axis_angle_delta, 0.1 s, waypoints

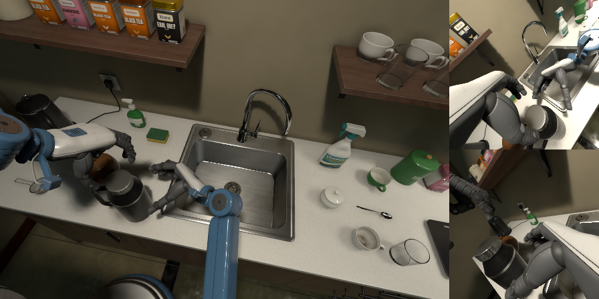R 503 -182 1075, -30 84 -45, 94 33 -1, 134, tips 22 -11 176, 30 144 178, 6 144 178, -18 145 172, -39 142 149. L 473 -101 1221, 0 0 -100, -93 36 0, 98, tips 21 -7 177, 33 -126 178, 9 -126 178, -14 -57 94, -30 -55 84. Camera 211 -446 1775, 59 6 -81, 18 -98 6

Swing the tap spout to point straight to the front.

right position: 0.9 -2.1 0.4; rotation: -0.87 0.49 -0.01 0.3; gripper: 12.6; thumb: 0.0 0.5 0.0; index: 0.0 -0.6 0.0; middle: 0.0 -0.5 0.0; ring: 0.0 -0.6 0.0; little: 0.0 -0.4 0.2
left position: 0.1 0.1 0.0; rotation: 0.64 0.42 0.64 0.3; gripper: 9.8; thumb: 0.0 0.1 0.0; index: 0.0 -0.2 0.0; middle: 0.0 0.0 0.0; ring: 0.0 0.0 0.0; little: 0.0 -0.1 0.0
